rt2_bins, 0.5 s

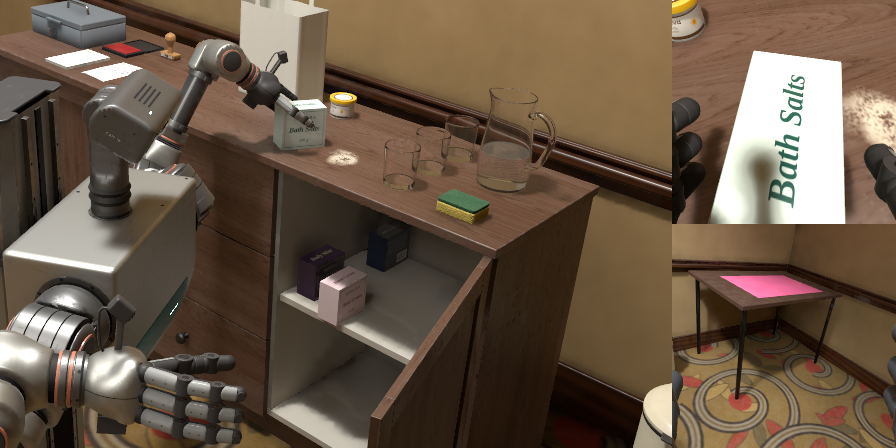R 391 -473 609, 94 33 -9, 34 -91 25, 126, tips 0 -75 145, 23 74 147, 0 74 147, -23 74 147. L 163 799 457, 61 49 -62, 62 -79 0, 104, tips 0 61 145, 23 -60 147, 0 -60 147, -23 -59 147. Base. Camera 640 -1293 1240, -15 88 -45, 98 20 7

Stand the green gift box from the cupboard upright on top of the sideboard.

0 128 128 128 128 128 128 0 128 128 128 128 128 128 128 128 128 128 128 128 89 96 158 139 115 128 43 128 128 128 128 128 128 128 128 128 128 128 128 128 128 128
